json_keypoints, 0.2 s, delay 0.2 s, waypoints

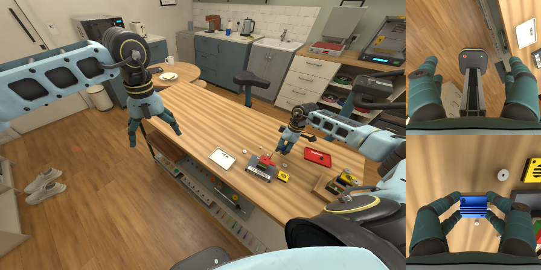R 403 -563 62, 0 -1 -100, -57 82 -1, 37, tips 19 -26 130, 19 27 131, -19 27 130, -19 -27 131. L 457 -2 312, 0 0 -100, 0 -100 0, 112, tips 19 66 131, 19 -66 131, -19 -66 131, -19 66 131. Base. Camera 130 -32 607, 65 -25 -71, -35 -94 0
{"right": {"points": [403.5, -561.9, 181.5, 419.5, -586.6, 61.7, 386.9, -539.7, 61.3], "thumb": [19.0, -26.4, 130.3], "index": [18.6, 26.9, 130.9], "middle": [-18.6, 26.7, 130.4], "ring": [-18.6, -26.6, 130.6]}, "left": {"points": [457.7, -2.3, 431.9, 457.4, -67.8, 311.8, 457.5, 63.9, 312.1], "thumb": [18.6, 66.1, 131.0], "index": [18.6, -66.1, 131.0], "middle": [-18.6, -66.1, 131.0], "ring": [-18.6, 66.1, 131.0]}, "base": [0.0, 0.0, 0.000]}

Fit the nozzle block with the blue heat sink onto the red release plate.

{"right": {"points": [383.6, -502.2, 261.5, 395.7, -519.6, 141.5, 371.1, -485.0, 141.5], "thumb": [19.0, -19.4, 128.7], "index": [18.6, 15.4, 128.2], "middle": [-18.6, 15.1, 127.8], "ring": [-18.6, -14.8, 127.9]}, "left": {"points": [457.5, -1.9, 432.0, 457.4, -67.6, 311.9, 457.5, 64.1, 312.0]}, "base": [0.1, 0.0, 0.000]}
